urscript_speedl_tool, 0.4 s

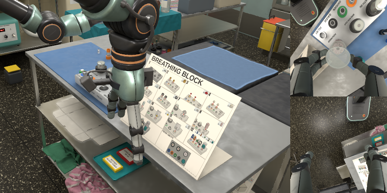R -16 372 489, 0 100 0, -34 0 94, 126, tips 0 -75 146, 12 74 147, -12 74 147. L -48 544 1226, -1 100 0, 17 0 99, 49, tips 0 33 145, 12 -34 146, -12 -33 146. Base. Camera 736, 3 51 86, 100 -6 0

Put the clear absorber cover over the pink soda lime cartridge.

speedl(in_tool([0.000, 0.000, 0.000, 0.00, 0.00, 0.00]), a=5) # right
rq_move(0) # right
set_thumb([0.000, 0.000, 0.000]) # right
set_index([0.000, 0.000, 0.000]) # right
set_middle([0.000, 0.000, 0.000]) # right
speedl(in_tool([0.001, 0.000, 0.083, 0.00, 0.00, 0.00]), a=5) # left
rq_move(185) # left
set_thumb([0.000, 0.000, 0.000]) # left
set_index([0.000, 0.000, 0.000]) # left
set_middle([0.000, 0.000, 0.000]) # left
set_base([0.000, 0.000, 0.000])
